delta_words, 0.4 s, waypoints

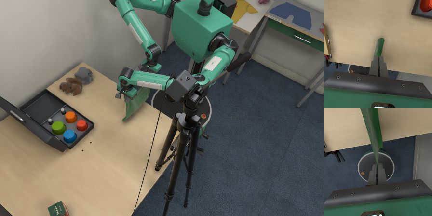R 52 1173 1078, 0 100 1, -82 0 57, 2. L -80 1174 879, 0 100 0, -82 0 57, 2. Base. Camera 1418, 9 81 58, 99 -11 0

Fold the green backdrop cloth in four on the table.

R right 32 down 26 near 22 tipaway 0 close 2 L right 32 down 26 near 23 tipaway 0 close 1 B500500500
